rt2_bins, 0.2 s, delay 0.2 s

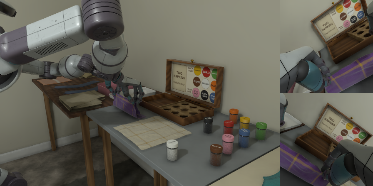R 709 -219 95, 18 -1 -98, 98 -4 18, 0, tips 21 52 151, 31 65 153, 6 66 152. L 718 -8 97, 19 -2 -98, -98 4 -19, 0, tips 22 -53 152, 32 -67 155, 6 -63 152. Base. Camera 23 -1224 497, 56 78 -28, 81 -59 -4

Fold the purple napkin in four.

0 120 128 120 127 125 128 255 128 128 128 128 128 128 128 128 128 120 129 120 127 124 128 255 128 128 128 128 128 128 128 128 128 128 128 128
